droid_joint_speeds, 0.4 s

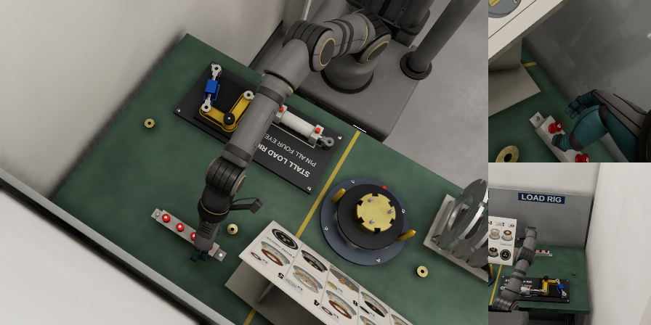R joints 24 49 28 62 -19 37 -5, 675 -53 67, 0 0 -100, 100 9 0, 40, tips 13 13 105, 18 65 106, 3 66 105. Torso joints 522. Base. Camera 790 63 1066, -30 -14 -94, -53 85 4

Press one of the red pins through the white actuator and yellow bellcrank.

[0.00, 0.01, -0.01, 0.01, 0.00, -0.02, 0.00, 0.54, 0.000, 0.007, 0.000, 0.000, -0.008, 0.000, 0.000, -0.006, 0.000, 0.000, 0.000, 0.000, 0.000]
